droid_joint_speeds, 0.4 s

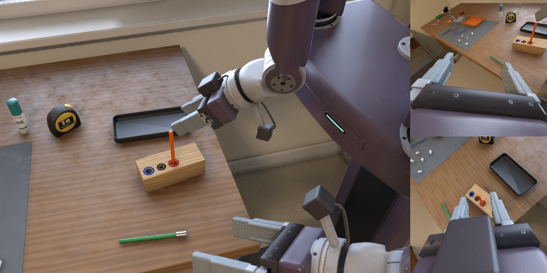R joints -51 24 40 123 79 -49 12, 337 -113 980, 61 -43 -66, -60 -80 -3, 46. L joints 40 36 37 124 -79 -73 137, 372 180 1016, 67 -66 -34, -73 -54 -41, 94. Torso joints 795. Camera 479 421 1475, -23 -67 -70, -95 32 0

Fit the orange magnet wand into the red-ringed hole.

done
